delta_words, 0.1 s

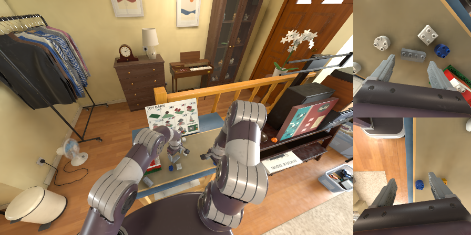R 224 717 335, 0 100 1, -45 -1 89, 76. L -12 758 415, -1 100 -1, -71 -1 -70, 78. Base. Camera 821, 0 69 72, 100 0 0

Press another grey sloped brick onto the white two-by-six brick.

R left 1 L left 1 B500500500
